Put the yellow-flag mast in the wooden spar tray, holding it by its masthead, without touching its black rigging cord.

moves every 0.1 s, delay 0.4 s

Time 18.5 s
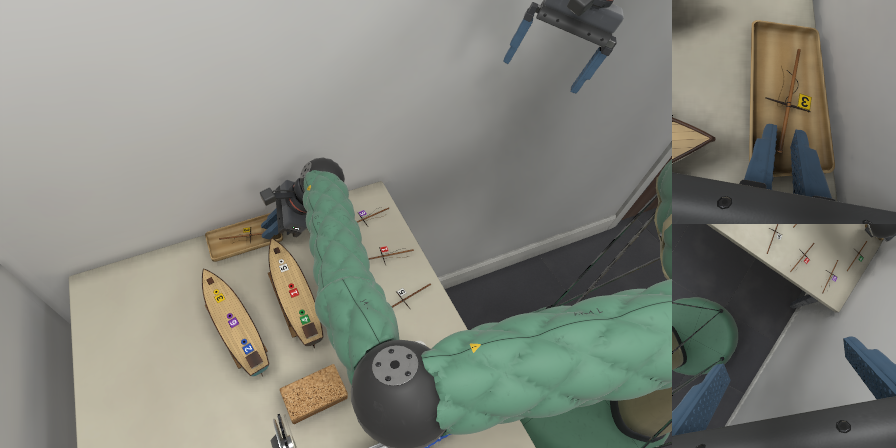C554 R584628417473596489411480541110e676489475 L456720404437578498488493599016e518636288

L516451496
L513460497
L509473499
L504487500
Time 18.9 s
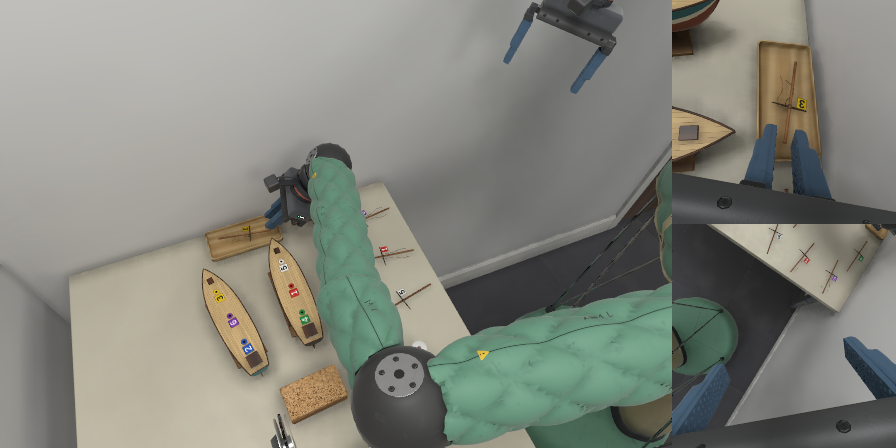C554 R584628417473596489411480541110e676489476 L461705402437578498488492599016e518628284

L502496500
hold
hold
hold
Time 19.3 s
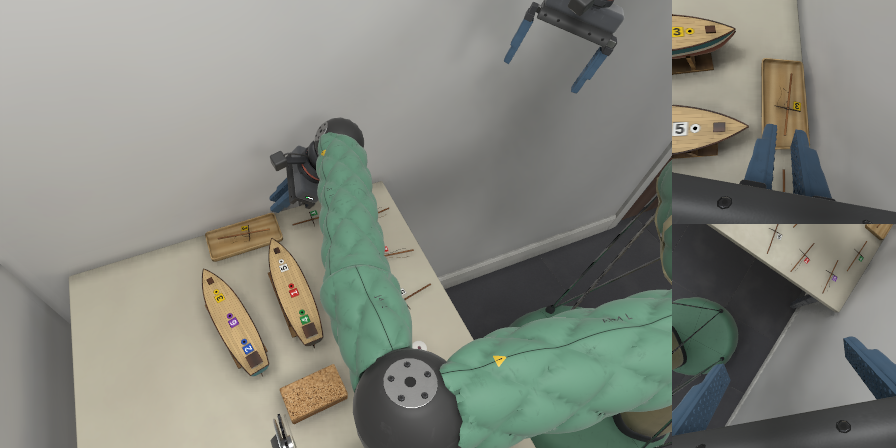C554 R584628417473596489411480541110e676489476 L465693401437578498488493599016e519622281

hold
hold
hold
hold
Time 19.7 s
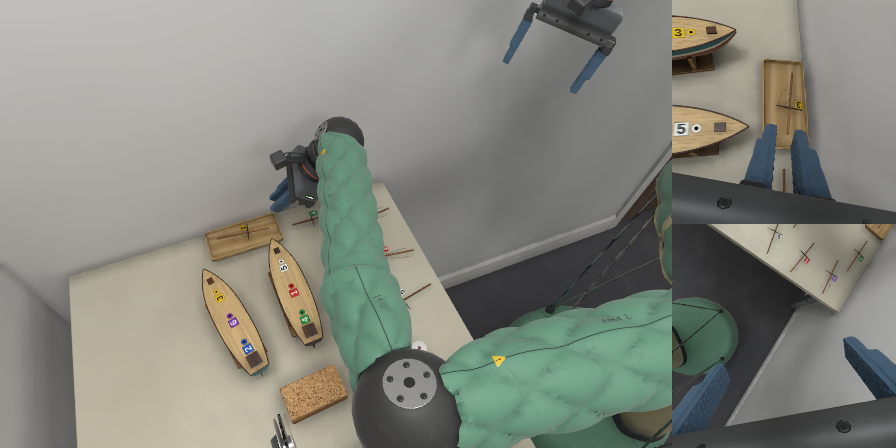C554 R584628417473596489411480541110e676489476 L465693401437578498488493599016e519622281

hold
hold
L501498500
hold
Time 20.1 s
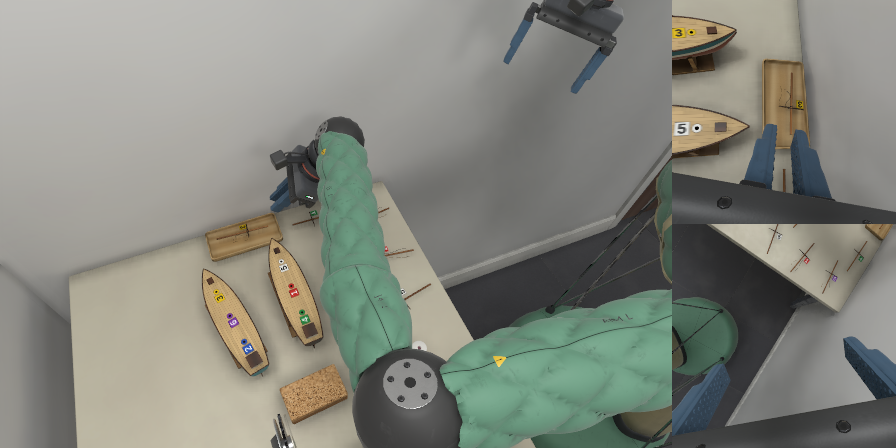C554 R584628417473596489411480541110e676489476 L465693401437578498488493599016e519622281

hold
hold
hold
hold
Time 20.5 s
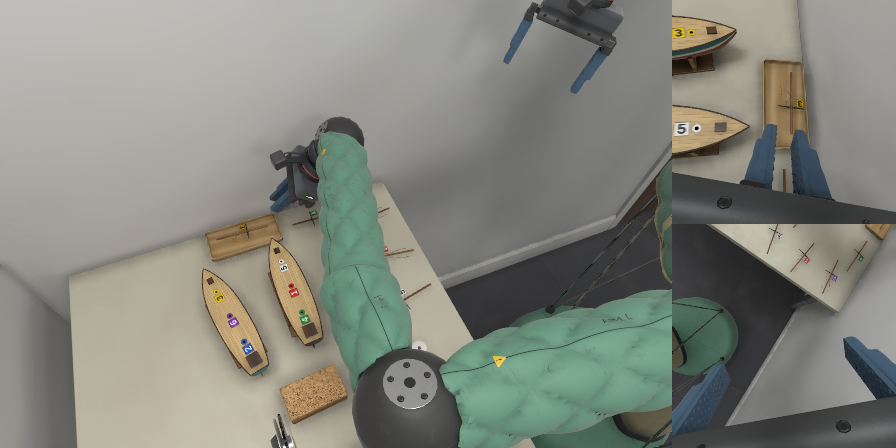C554 R584628417473596489411480541110e676489476 L465693401437578498488493599016e519622281

hold
hold
hold
hold
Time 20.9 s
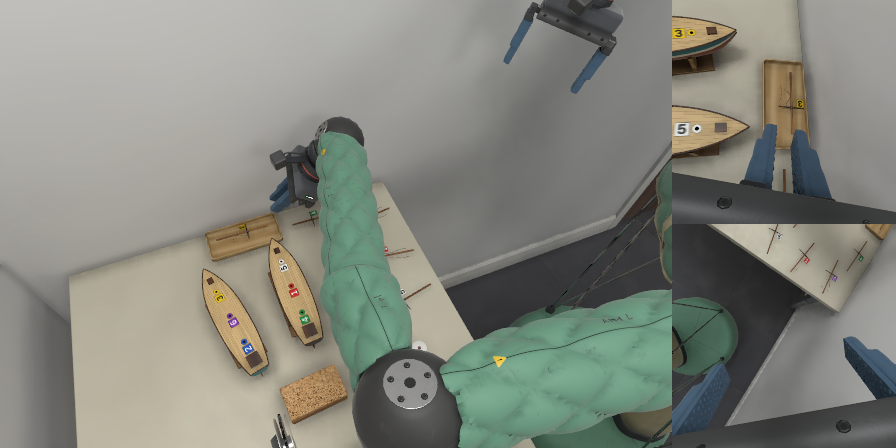C554 R584628417473596489411480541110e676489476 L465693401437578498488493599016e519622281

done
